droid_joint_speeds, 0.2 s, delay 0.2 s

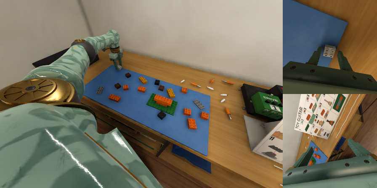R joints 78 117 -38 137 -88 70 -137, 386 -377 298, 64 19 -75, -36 -78 -51, 110. L joints 90 65 -85 35 123 -98 -64, 488 681 32, 1 0 -100, 90 44 1, 51. Torso joints 233. Base. Head 47 49. Camera 166 58 463, 44 48 -76, 74 -68 0

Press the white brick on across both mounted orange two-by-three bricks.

[0.01, 0.01, 0.00, 0.00, 0.00, 0.00, 0.00, 0.00, 0.00, 0.00, 0.00, 0.00, 0.00, 0.00, 0.00, 0.54, 0.000, 0.000, 0.000, 0.00, 0.00, 0.00]
